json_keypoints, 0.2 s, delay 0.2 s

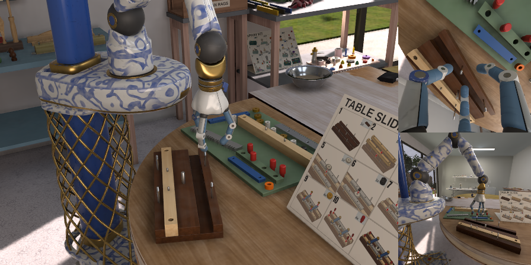R 425 -196 871, -7 4 -100, 89 -46 -8, 52, tips 0 -34 147, 30 17 147, -30 17 147. Base. Camera 937 -1207 1426, -43 80 -42, 89 45 -4
{"arm": {"points": [433.4, -200.0, 991.1, 393.3, -179.0, 874.2, 457.3, -212.1, 868.6], "thumb": [0.0, -34.0, 146.8], "index": [29.6, 17.1, 146.7], "middle": [-29.6, 17.1, 146.8]}, "base": [0.0, 0.0, 0.000]}

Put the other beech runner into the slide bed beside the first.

{"arm": {"points": [468.4, -114.3, 981.8, 451.2, -72.4, 864.9, 478.3, -139.7, 859.4], "thumb": [0.0, -34.2, 147.0], "index": [29.8, 17.2, 147.0], "middle": [-29.8, 17.2, 147.0]}}
